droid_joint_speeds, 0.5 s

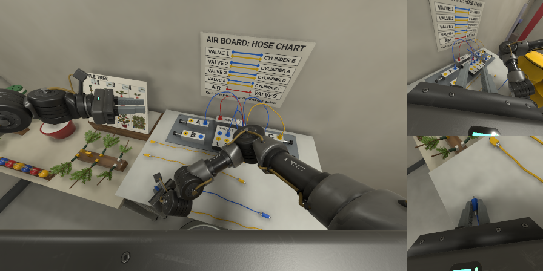R joints 62 -12 -115 104 -34 -66 120, 314 199 16, 42 56 -71, 80 -60 0, 13. L joints 66 73 -64 127 -24 16 81, 479 204 342, 33 -90 -28, -94 -34 1, 28. Torso joints 782. Base. Head 0 53. Camera 125 1 650, 61 0 -80, 0 -100 0

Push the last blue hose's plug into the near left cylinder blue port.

[-0.06, -0.12, 0.64, 0.05, -1.13, -0.01, 0.11, 1.00, 0.00, 0.00, 0.00, 0.00, 0.00, 0.00, 0.00, 0.75, 0.000, 0.000, 0.000, 0.000, 0.00, 0.00]
